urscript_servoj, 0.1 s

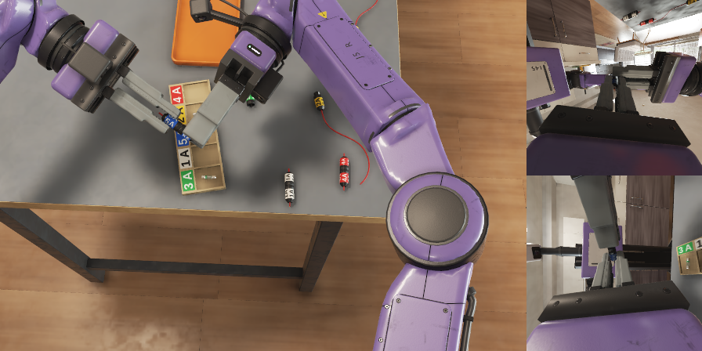R joints 99 28 70 53 117 155 -96, 500 -125 153, -75 65 -15, 30 13 -95, 11. L joints 91 6 97 44 14 -113 -65, 519 -89 164, -59 -74 -31, 69 -67 28, 11. Torso joints 576. Camera 200 -170 769, 36 -4 -93, -11 -99 0
servoj([1.7195, 0.4909, 1.2252, 0.9193, 2.0371, 2.6971, -1.6669]) # right
rq_move(224) # right
servoj([1.5878, 0.1032, 1.6909, 0.7675, 0.2525, -1.9694, -1.1336]) # left
rq_move(226) # left
set_torso([0.576])

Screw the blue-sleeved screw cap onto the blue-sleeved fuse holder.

servoj([1.7170, 0.4911, 1.2273, 0.9177, 2.0341, 2.6958, -1.6643]) # right
rq_move(255) # right
servoj([1.5020, 0.1037, 1.8745, 0.7950, 0.0931, -1.9854, -1.7708]) # left
rq_move(255) # left
